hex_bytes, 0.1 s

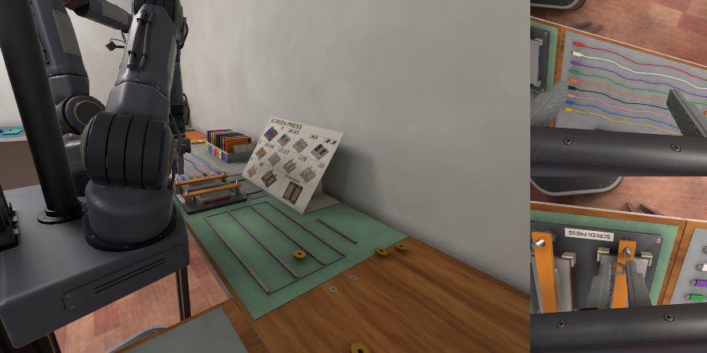R -296 307 850, 1 100 0, -71 1 71, 15. L -496 43 1059, 0 100 0, -70 0 72, 110. Base. Camera 408, 1 35 94, 100 -4 0

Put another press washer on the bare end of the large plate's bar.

80781E818800800800E2D800800800800800800000800800800
